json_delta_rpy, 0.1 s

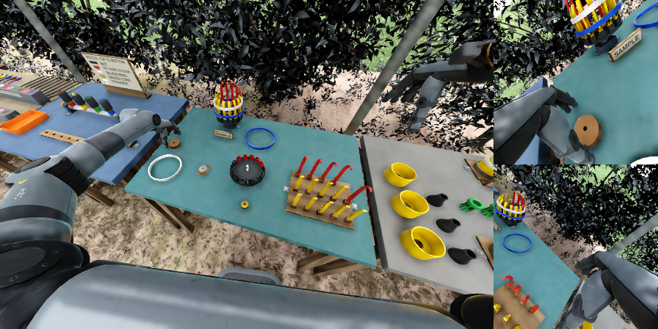R 510 -327 380, 0 0 -100, 100 0 0, 96, tips 17 -13 122, 29 106 123, 6 107 125, -18 107 121. L 693 457 33, 0 0 -100, -98 18 0, 85, tips 17 4 124, 28 -98 125, 6 -98 125, -13 -40 67. Base. Camera 124 8 618, 61 7 -79, 11 -99 0

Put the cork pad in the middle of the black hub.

{"left": {"position": {"x": -0.4, "y": -0.5, "z": -0.2}, "grip": 0.87, "thumb": {"thumb_x": 0.0, "thumb_y": -1.7, "thumb_z": 0.0}, "index": {"index_x": 0.0, "index_y": 2.3, "index_z": -0.4}, "middle": {"middle_x": 0.0, "middle_y": 2.8, "middle_z": 0.2}}}
